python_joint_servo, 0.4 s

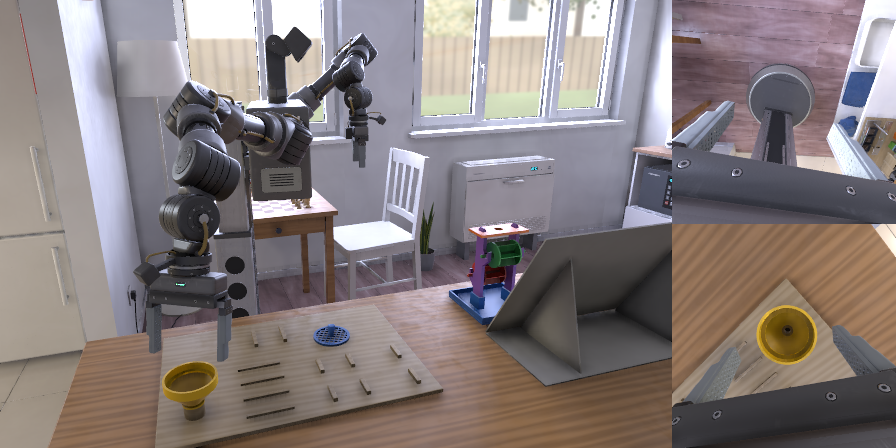R joints 59 129 -102 64 -54 21 147, -126 -873 970, -8 -22 -97, -93 36 0, 108. L joints 130 7 -94 133 -61 29 -138, 313 45 1088, 0 0 -100, 0 -100 0, 110. Torso joints 718. Base. Camera 28 -1570 1384, 12 95 -30, 99 -13 -2
right.servo_j([1.032, 2.247, -1.783, 1.120, -0.949, 0.375, 2.558])
right.gripper.move(0.108)
left.servo_j([2.269, 0.124, -1.642, 2.324, -1.072, 0.502, -2.406])
left.gripper.move(0.110)
torso.move(0.718)
base.move(0.000, 0.000, 0.000)

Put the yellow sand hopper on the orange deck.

right.servo_j([1.071, 2.232, -1.827, 1.104, -0.928, 0.357, 2.550])
left.servo_j([2.270, 0.122, -1.642, 2.324, -1.072, 0.503, -2.405])
